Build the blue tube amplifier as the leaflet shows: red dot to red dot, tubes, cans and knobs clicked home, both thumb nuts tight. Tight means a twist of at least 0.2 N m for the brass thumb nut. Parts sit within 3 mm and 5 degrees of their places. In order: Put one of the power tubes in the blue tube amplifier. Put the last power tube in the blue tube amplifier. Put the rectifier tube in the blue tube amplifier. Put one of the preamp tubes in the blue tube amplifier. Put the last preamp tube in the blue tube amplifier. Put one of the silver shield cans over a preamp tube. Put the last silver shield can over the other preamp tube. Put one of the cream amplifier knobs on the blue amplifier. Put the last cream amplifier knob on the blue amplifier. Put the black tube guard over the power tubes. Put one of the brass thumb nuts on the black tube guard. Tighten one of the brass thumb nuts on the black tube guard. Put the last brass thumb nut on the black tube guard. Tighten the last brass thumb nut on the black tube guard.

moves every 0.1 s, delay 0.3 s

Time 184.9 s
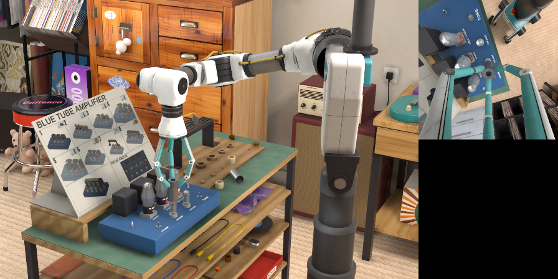C521 R477706692500600498515498401022t500484699i515509699m485510699e514645773

R501515499
R501509499
hold
hold
hold
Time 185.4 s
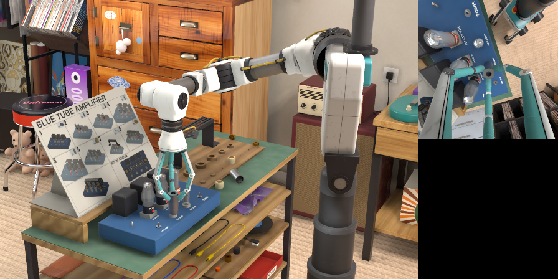C521 R477715692500600498515498401022t500484699i515510699m485510699e515648773

hold
R502501499t500528489i460477479m539477479
R502502499t500538482i450470468m550471468
R502505499t500539482i449470467m551470467
R501507499
R501508499i449469467
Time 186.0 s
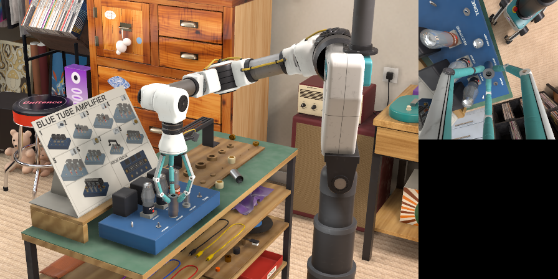C521 R477716692500600498515498401021t500484698i515510699m485509699e516649773

R502510499
R502513499
R502515499
R501515500t500540481i450470469m549471470
R502514500501500499500
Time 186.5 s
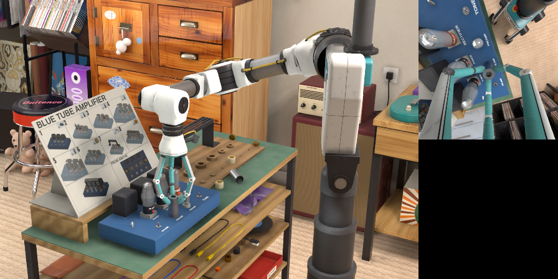C521 R477717691499600498515498401021t500485698i514510699m485510698e516650773

hold
hold
R502507499
R502502499
R502498499
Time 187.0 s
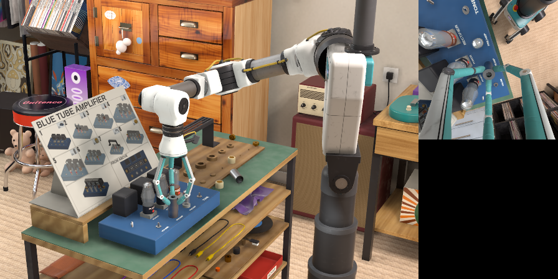C521 R477718692499600498515498401021t500485697i514510698m485510698e516650773

R502496499
R502495499
hold
hold
hold
Rt500486500i510505500m490506500
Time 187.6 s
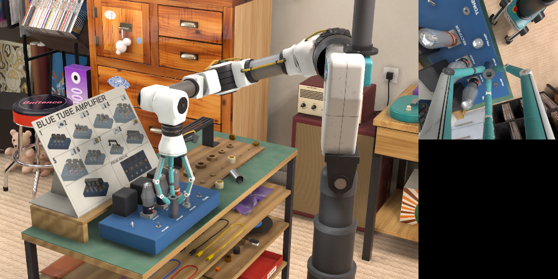C521 R477717692500600498515498401021t500485697i514510699m485510698e516649772

Rt500486499i517510501m487508499
Ri518510502
Rt500491501i520511502m488507500
R501500499t500500502i518510499m500499501
R501500499t500502503i511506499m504496502
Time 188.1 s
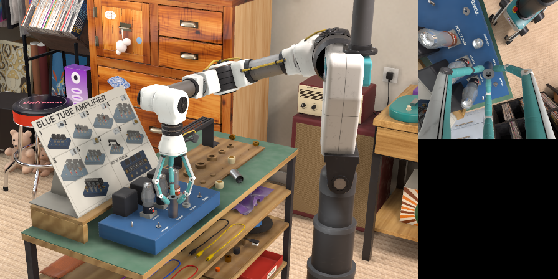C521 R477716692500600498515498401042t500474697i524515699m477515698e516649773

Ri505502499m506495501
Rt500502501m504497501
hold
hold
hold
